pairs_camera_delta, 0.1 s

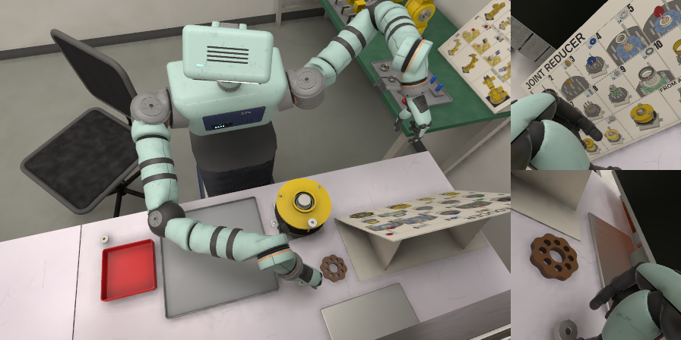R 130 289 736, -1 51 86, 92 34 -19, 23, tips 13 15 105, 13 64 106, 5 37 62. L 399 -96 740, 0 50 87, -57 -71 41, 20, tips 13 -16 105, 13 -62 106, 5 -36 62. Base. Camera 832, 1 -50 -86

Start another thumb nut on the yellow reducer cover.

R: position x=-1 y=+7 z=+12 grip=-1 thumb thumb_x=+0 thumb_y=+1 thumb_z=+0 index index_x=+0 index_y=-1 index_z=+0 middle middle_x=+0 middle_y=+0 middle_z=+0 | L: position x=+0 y=+0 z=+0 grip=+1 thumb thumb_x=+0 thumb_y=+0 thumb_z=+0 index index_x=+0 index_y=-1 index_z=+0 middle middle_x=+0 middle_y=+0 middle_z=+0 | base forward=+0 left=+0 turn_left=+0.0
